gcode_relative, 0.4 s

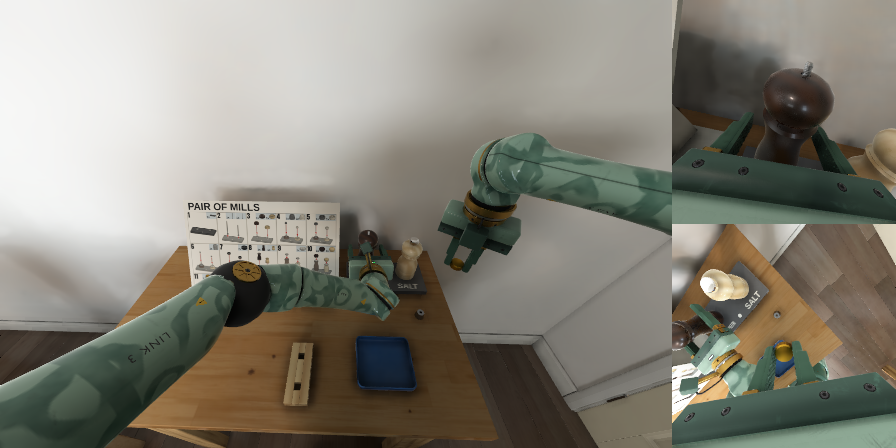R 449 -244 253, 0 -1 -100, -56 -83 1, 24. L 620 -87 108, 96 0 -27, 1 -100 0, 82. Base. Camera 151 0 602, 76 1 -65, 1 -100 0

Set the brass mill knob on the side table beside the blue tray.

T1 G91 G1 X-57.0 Y0.1 Z-89.8 A0.3 B-0.2 C-39.3 S0.0
